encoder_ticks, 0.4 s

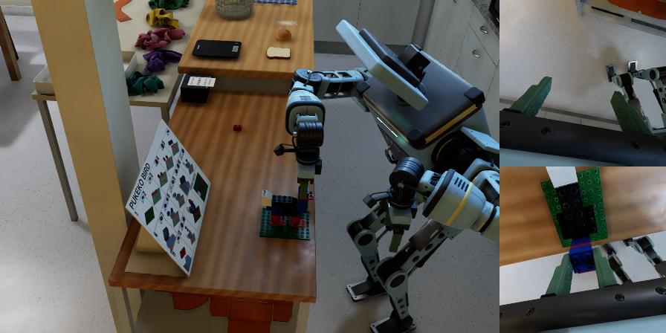R joints 136 -4 -92 68 103 -93 98, 517 84 153, 0 -1 -100, -43 -90 1, 30. L joints 148 76 -95 127 107 -102 28, 380 350 173, 0 0 -100, -42 -91 0, 89. Torso joints 330. Base. Camera 1085 1109 1164, -28 -73 -62, -94 35 1
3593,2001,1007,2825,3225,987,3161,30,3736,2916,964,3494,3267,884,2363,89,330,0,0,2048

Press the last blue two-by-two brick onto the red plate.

3593,2001,1007,2825,3225,987,3161,49,3736,2916,965,3494,3267,884,2363,89,331,0,0,2048
